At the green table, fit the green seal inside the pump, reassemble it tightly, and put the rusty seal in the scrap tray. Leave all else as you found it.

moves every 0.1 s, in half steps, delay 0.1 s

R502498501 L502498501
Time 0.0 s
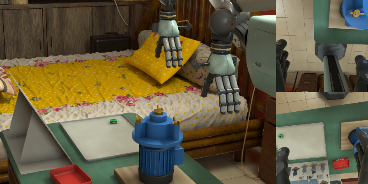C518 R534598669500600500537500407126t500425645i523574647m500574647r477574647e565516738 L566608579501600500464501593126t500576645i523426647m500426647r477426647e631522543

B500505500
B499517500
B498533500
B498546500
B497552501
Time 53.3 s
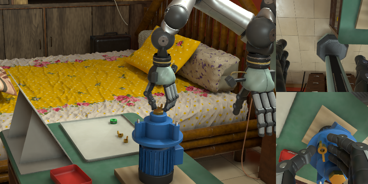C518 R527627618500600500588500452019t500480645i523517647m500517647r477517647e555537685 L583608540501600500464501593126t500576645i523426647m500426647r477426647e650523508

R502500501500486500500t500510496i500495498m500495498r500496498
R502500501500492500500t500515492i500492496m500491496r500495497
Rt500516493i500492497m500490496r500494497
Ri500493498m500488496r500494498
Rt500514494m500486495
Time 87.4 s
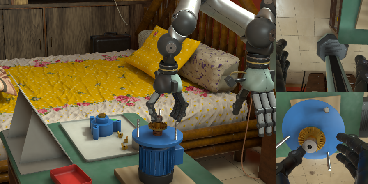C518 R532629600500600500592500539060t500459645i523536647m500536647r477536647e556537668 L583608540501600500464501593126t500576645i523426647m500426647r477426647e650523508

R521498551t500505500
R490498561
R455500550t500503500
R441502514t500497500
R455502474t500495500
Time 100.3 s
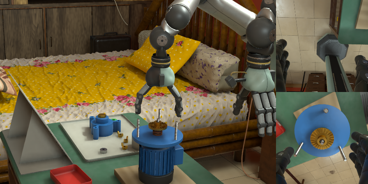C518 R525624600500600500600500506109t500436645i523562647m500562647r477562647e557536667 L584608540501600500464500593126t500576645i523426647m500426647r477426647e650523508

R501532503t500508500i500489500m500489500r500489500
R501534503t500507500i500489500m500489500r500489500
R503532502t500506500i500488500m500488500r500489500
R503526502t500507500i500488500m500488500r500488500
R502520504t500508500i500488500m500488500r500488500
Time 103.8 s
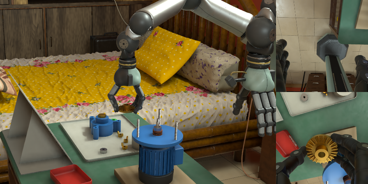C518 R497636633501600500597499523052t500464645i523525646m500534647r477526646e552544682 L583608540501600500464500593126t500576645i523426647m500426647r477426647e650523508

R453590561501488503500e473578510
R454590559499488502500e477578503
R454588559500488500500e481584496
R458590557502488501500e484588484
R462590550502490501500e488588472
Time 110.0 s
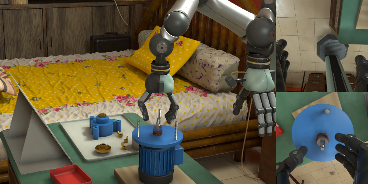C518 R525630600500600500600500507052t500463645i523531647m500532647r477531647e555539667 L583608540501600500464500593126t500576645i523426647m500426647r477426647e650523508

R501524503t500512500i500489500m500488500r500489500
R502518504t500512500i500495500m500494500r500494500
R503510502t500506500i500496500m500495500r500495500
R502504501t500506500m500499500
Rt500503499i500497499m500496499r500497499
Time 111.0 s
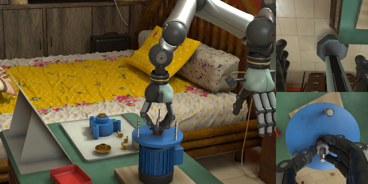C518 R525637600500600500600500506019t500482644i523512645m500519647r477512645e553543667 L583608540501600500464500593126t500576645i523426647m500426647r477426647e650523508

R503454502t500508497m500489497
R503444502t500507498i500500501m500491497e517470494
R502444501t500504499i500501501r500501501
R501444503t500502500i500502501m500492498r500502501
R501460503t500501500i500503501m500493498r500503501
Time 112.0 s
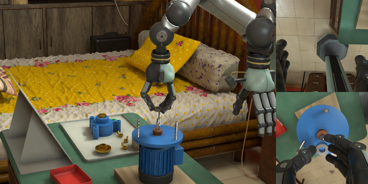C518 R525620600500600500600500507021t500480645i523513646m500518648r477514646e558534667 L583608540501600500464500593126t500576645i523426647m500426647r477426647e650523508

R483498525500496500500t500505499i500499499m500495498r500499500
R466498547500494500500t500507498m500494497r500498499
R448498567500492500500t500506498m500494498
R437506581500490500500t500505499
R430516589500488500500t500504499m500493498
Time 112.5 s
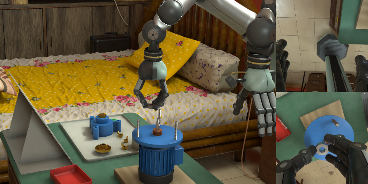C518 R517620609500600500599500511020t500481645i523513646m500519647r477513646e557534672 L584608540501600500464500593126t500576645i523426647m500426647r477426647e650523508

R431532587500488500500e488516528
R437550581500488500500e483528522
R444566574502486501500t500503499m500493498e473552523
R447578568502488501500m500494498r500501500e470562520
R450580563500488500500t500502499e472566516
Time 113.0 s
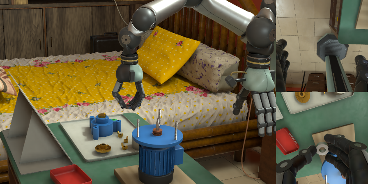C518 R499632631501600500597499523020t500481645i523513646m500519647r477512645e553541681 L584608540501600500464500593126t500576645i523426647m500426647r477426647e650523508

R450582566499488502500e472572516
R451582564501488503500m500493498e476572509
R452582563501488503500t500506499i500499500m500493498r500499500e476578498
R454582559502488501500t500508498i500498500m500492498r500497500e481582493
R455584557500490500500i500498499m500492497e483586486
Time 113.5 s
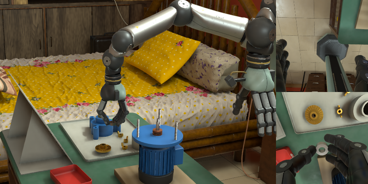C518 R484655648501600500594499533020t500480645i523513646m500518647r477513646e546560685 L583607540501600500464501593126t500576645i523426647m500426647r477426647e650523508

R465578544499492502500t500506498e490580478
R480566527501494503500t500504499i500501500m500492498r500501500e495564476
R491552516t500502499m500493498
R500536504i500502501
R503522499t500501500i500502501m500494498r500502501
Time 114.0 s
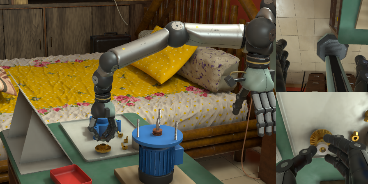C518 R475675659500600500592500540020t500481645i523512645m500519648r477512646e543578681 L583608540501600500464501593126t500576645i523426647m500426647r477426647e650523508

R503508499
Rt500501500m500495499
Rr500501500
Ri500501500m500496499
hold
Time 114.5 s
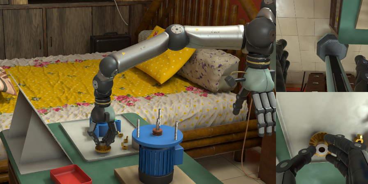C518 R475678659500600500592500539021t500480645i523513646m500518647r477513646e543580680 L583608540501600500464501593126t500576645i523426647m500426647r477426647e650523508

R504498500
R505496499
R505496499
hold
hold
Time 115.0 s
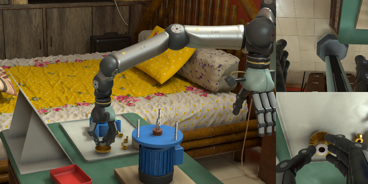C518 R475678658500600500592500539021t500480645i523514646m500518647r477514646e543580681 L583608540501600500464501593126t500576645i523426647m500426647r477426647e650523508

R504498500t500501499m500497499
Rt500501500m500499500
Rt500499500m500501500
Ri500501500r500501500
Rt500499500i500502500m500501500r500502500
Rt500499500m500501500
Rt500497500i500504500m500503500r500504500
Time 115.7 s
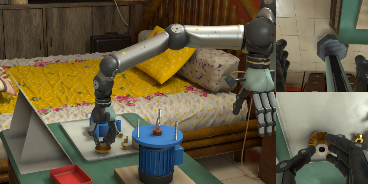C518 R476678658500600500592500539024t500478646i523515646m500519648r477514646e543580681 L583608540501600500464501593126t500576645i523426647m500426647r477426647e650523508

Rt500494499i500508500m500506499r500509500
Rt500491499i500511500m500508499r500512500
Rt500489499i500513500m500510499r500513500
Rt500489500i500513500m500511500r500513500
Rt500488500i500512500m500511500r500512500
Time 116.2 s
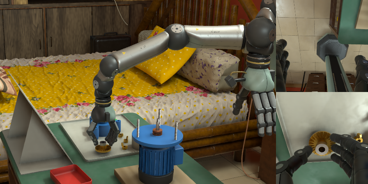C518 R476678658500600500592500539039t500471645i523526646m500527647r477526646e543580681 L583608540501600500464501593126t500576645i523426647m500426647r477426647e650523508

Rt500488500i500512500m500512500r500512500
Rt500487500i500512500m500512500r500512500
Rt500487500i500512500m500512500r500512500
Rt500487500i500512500m500512500r500512500
Rt500490500i500510500m500510500r500510500
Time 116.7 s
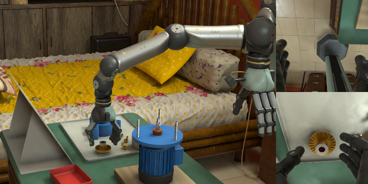C518 R476678658500600500592500539073t500454645i523544647m500544647r477544647e543580681 L583608540501600500464501593126t500576645i523426647m500426647r477426647e650523508

Ri500507500
hold
hold
Rr500501500
hold
R504494500
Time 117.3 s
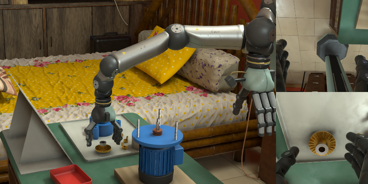C518 R476678658500600500592500539092t500445645i523554647m500554647r477554647e543580681 L583608540501600500464501593126t500576645i523426647m500426647r477426647e650523508

R505478499
R508456493
R520432481500504500500
R532418468498506499500
R542410455498508499500
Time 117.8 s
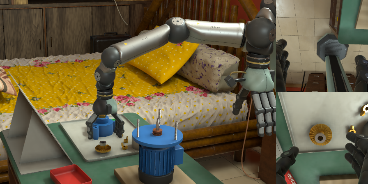C518 R478667655500600500593500538092t500444645i523554647m500554647r477554647e544574684 L583608540501600500464501593126t500576645i523426647m500426647r477426647e650523508

R551408444500512500500
R553410440501512498500e512438491
R555410437501512498500e517428482
R555410437500512500500e517432478
R555410437500512500500e520434473
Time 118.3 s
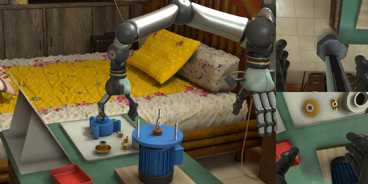C518 R491643640500600500596500528092t500444645i523554647m500554647r477554647e547557687 L583608540501600500464501593126t500576645i523426647m500426647r477426647e650523508

R554412439498512499500e525428464
R558418436499512497500e528432459
R563430428500512500500e528442456
R567446421500512500500e523460456
R571468416498512499500e521470452
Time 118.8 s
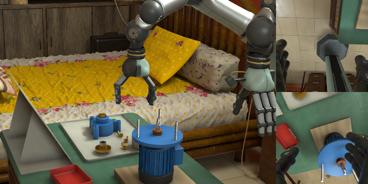C518 R507622621499600500599501517092t500444645i523554647m500554647r477554647e555538679 L583608540501600500464501593126t500576645i523426647m500426647r477426647e650523508

R573484417498512499500e517478450
R566494425498510499500e511488453
R552500442498508499500e501502462
R534516464
R521524480500502500500
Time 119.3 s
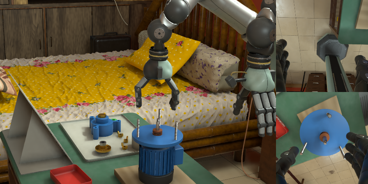C518 R524619602500600500600500508092t500444645i523554647m500554647r477554647e559533669 L584608540501600500464500593126t500576645i523426647m500426647r477426647e650523508

R509518492
hold
hold
hold
hold
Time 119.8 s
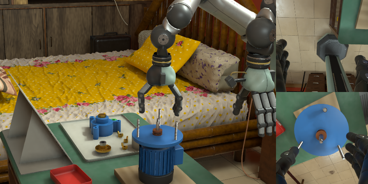C518 R526622600500600500600500507092t500444645i523554647m500554647r477554647e558535667 L583608540501600500464501593126t500576645i523426647m500426647r477426647e650523508

R501498503
R500498504
R500500504
hold
R501498503
hold
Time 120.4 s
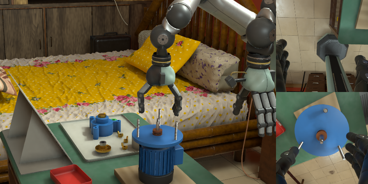C518 R525623600500600500600500507092t500444645i523554647m500554647r477554647e558535667 L583608540501600500464500593126t500576645i523426647m500426647r477426647e650523508

R501500503t500502500i500498500m500500499r500498500
R502506501t500506500i500495500m500496500r500495500
R502512501t500509500i500491500m500493500r500491500
R502520504t500511500i500489500m500490500r500489500
R502526504i500489500m500489500r500489500
R501532503t500506500i500489500m500488500r500489500
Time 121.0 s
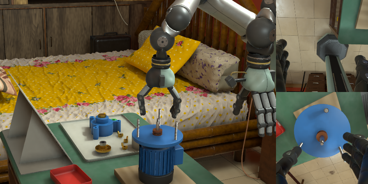C518 R525625600500600500600500507079t500452645i523546647m500548647r477546647e557536667 L583608540501600500464500593126t500576645i523426647m500426647r477426647e650523508

R501538503t500505500i500488500m500488500r500488500
R502540501t500506500i500488500m500488500r500488500
R502538501t500507500i500488500m500488500r500488500
R502530504t500509500i500488500m500488500r500488500
R502526504t500511500i500494500m500489500r500495500
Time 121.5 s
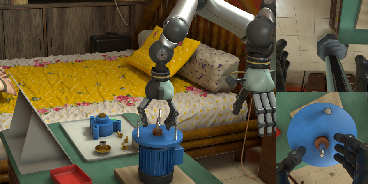C518 R525635600500600500600500507053t500460645i523529647m500531647r477529647e554542666 L583608540501600500464500593126t500576645i523426647m500426647r477426647e650523508

R502518501t500512500i500495500m500495500r500495500
R502514501t500512500i500496500m500496500r500496500
Rt500502500i500498500r500498500
Rt500505498i500495499m500495499r500495499
R501502503t500508497i500493498m500491498r500493498
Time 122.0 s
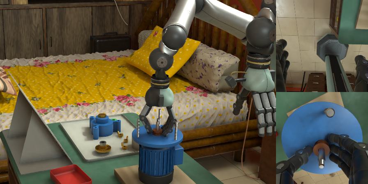C518 R525640600500600500600500507030t500474645i523521647m500521647r477521647e552544666 L584608540501600500464500593126t500576645i523426647m500426647r477426647e650523508

Rt500512496i500492498m500490498r500492498
R501500503m500491498
R501498503i500496499m500489497r500496499
R501484503t500509498i500497500m500488497r500497500
R501466503
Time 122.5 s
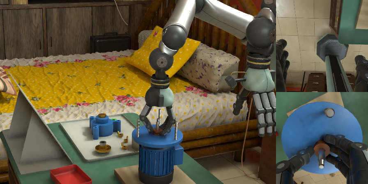C518 R525640600500600500600500507025t500478643i523513645m500520647r477513645e552544666 L583608540501600500464500593126t500576645i523426647m500426647r477426647e650523508

R502452501i500498500m500487497r500498500
R503450502t500507498m500487497e515472497
R502448501t500504499i500501500m500489497r500501500
R502448501t500502500i500502501m500490497r500502501
R502452501t500500501i500503501r500503501
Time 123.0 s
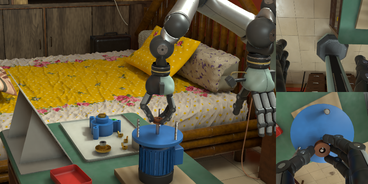C518 R525629600500600500600500507025t500478644i523510645m500521648r477510645e556538667 L584608540501600500464501593126t500576645i523426647m500426647r477426647e650523508

R501456503i500503501m500491497r500503501
R502474504t500501500m500492498
Rt500501499i500502501m500494498r500502501
hold
Rm500495499
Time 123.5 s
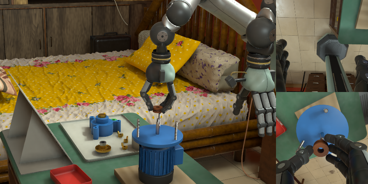C518 R525620600500600500600500507026t500474645i523514646m500518647r477514646e558534667 L583608540501600500464500593126t500576645i523426647m500426647r477426647e650523508

Rt500502499i500501500
hold
R496498511t500504499i500499500
R484498528500498500500t500505499r500499500
R468498551500496500500t500506498m500494498
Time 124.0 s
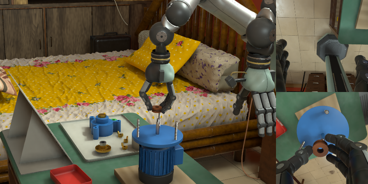C518 R524621602500600500600500507026t500474645i523514646m500518648r477515646e558534667 L584608540501600500464500593126t500576645i523426647m500426647r477426647e650523508

R455498573500492500500
R444504590500490500500t500504499m500494498
R439514598500490500500t500502500i500501500m500494498e494508547
R440532597500490500500r500501500e491514543
R443550592500488500500t500501500m500495498
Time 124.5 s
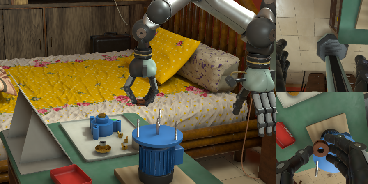C518 R509623623500600500599500515026t500475645i523514646m500518648r477514646e557535679 L583608540501600500464500593126t500576645i523426647m500426647r477426647e650523508

R448564583500488500500m500495499e477546535
R450574579502490501500e474558533
R452580576502490501500e473566531
R455578573500490500500e476566525
R454580575500490500500e478572522
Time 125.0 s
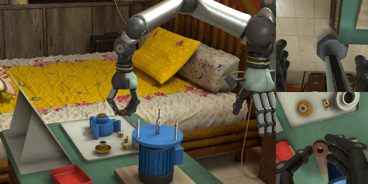C518 R494642645501600500597499525026t500474645i523515646m500518648r477515646e551547689 L583608540501600500464501593126t500576645i523426647m500426647r477426647e650523508

R454578575501490503500e479572516
R454580575501490503500e482572508
R453578574500488500500e485572498
R455578571500488500500e484582484
R458578566501490503500e487582479
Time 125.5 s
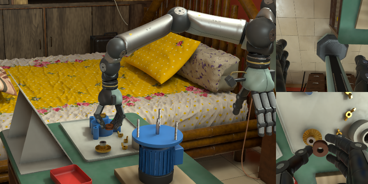C518 R481665665501600500594499535026t500474645i523515646m500518648r477515646e546566694 L583608540501600500464501593126t500576645i523426647m500426647r477426647e650523508

R466576554501492503500e490580469
R480566535e492572465
R492552518e495554469
R498536503501498503500
R503522499
